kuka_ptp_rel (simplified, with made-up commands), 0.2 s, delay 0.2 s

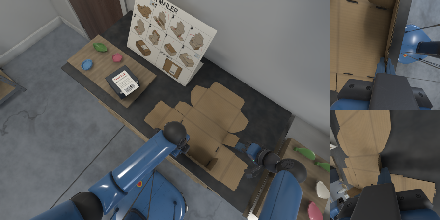R joints -1 20 63 32 -75 -6, 580 -95 46, 15 52 -84, 4 -85 -52, 0. L joints -11 -4 97 15 -90 -79, 408 96 39, 1 -26 -97, -100 0 -1, 8. Torso joints 845. Base. Camera 308 146 726, 28 16 -95, 61 -79 5

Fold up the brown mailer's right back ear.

R: PTP_REL {A1 -5.73, A2 1.09, A3 -0.16, A4 -8.33, A5 1.25, A6 6.94}
L: PTP_REL {A1 -0.14, A2 -0.06, A3 0.15, A4 -0.05, A5 -0.05, A6 0.16}
L: GRIP(0.0)
